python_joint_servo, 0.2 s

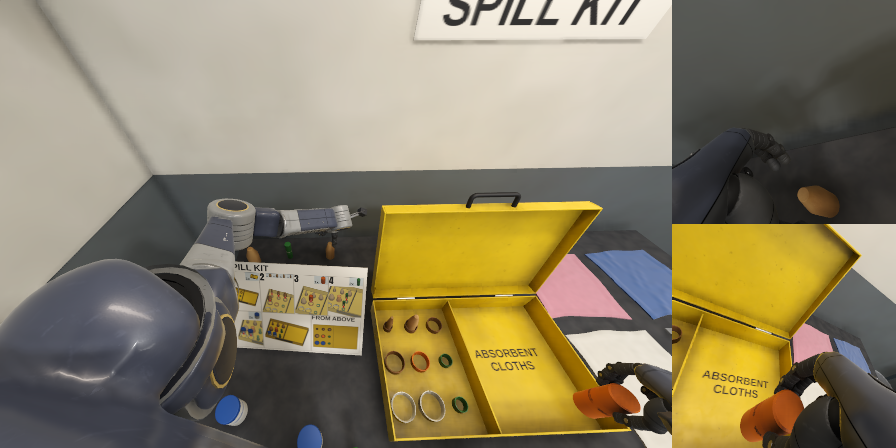R joints 89 32 -56 116 46 -94 -15, 397 -377 287, 0 0 -100, 100 9 0, 35, tips 15 20 124, 24 71 125, 6 70 125, -10 43 56, -22 42 51. L joints 37 70 -107 58 40 -65 99, 614 340 127, 0 0 -100, -58 -82 0, 62, tips 15 -8 124, 24 -85 125, 7 -85 125, -10 -40 66, -21 -39 60. Torso joints 752. Base. Head 28 45. Camera 106 38 796, 62 33 -71, 47 -88 0
right.servo_j([1.559, 0.553, -0.975, 2.023, 0.802, -1.640, -0.259])
right.gripper.move(0.035)
right.move_thumb(0.015, 0.020, 0.124)
right.move_index(0.024, 0.071, 0.125)
right.move_middle(0.006, 0.070, 0.125)
right.move_ring(-0.010, 0.043, 0.056)
right.move_little(-0.022, 0.042, 0.051)
left.servo_j([0.642, 1.227, -1.867, 1.013, 0.707, -1.141, 1.719])
left.gripper.move(0.062)
left.move_thumb(0.015, -0.008, 0.124)
left.move_index(0.024, -0.085, 0.125)
left.move_middle(0.007, -0.085, 0.125)
left.move_ring(-0.010, -0.040, 0.066)
left.move_little(-0.021, -0.039, 0.060)
torso.move(0.752)
base.move(0.000, 0.000, 0.000)
head.move(0.490, 0.785)

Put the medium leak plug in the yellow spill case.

right.servo_j([1.559, 0.553, -0.975, 2.023, 0.802, -1.641, -0.259])
right.gripper.move(0.020)
right.move_thumb(0.016, 0.035, 0.121)
right.move_index(0.023, 0.063, 0.124)
right.move_middle(0.006, 0.062, 0.122)
right.move_little(-0.021, 0.041, 0.052)
left.servo_j([0.639, 1.226, -1.866, 1.012, 0.707, -1.142, 1.720])
left.gripper.move(0.063)
left.move_middle(0.007, -0.086, 0.125)
left.move_ring(-0.010, -0.040, 0.065)
left.move_little(-0.021, -0.040, 0.060)
